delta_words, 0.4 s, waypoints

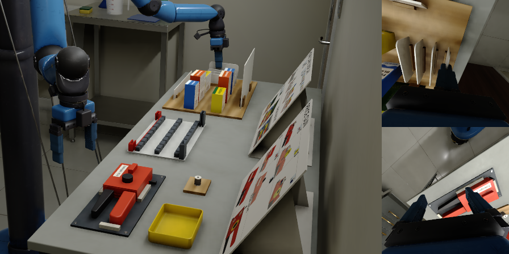R -252 557 1172, 0 100 -1, 59 0 81, 94. L 160 609 2234, 13 99 -4, 23 0 97, 2. Base. Camera 683, 2 38 93, 100 -6 0

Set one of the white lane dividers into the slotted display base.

R right 0 L left 14 up 73 near 48 tipaway 0 close 2 B500500500
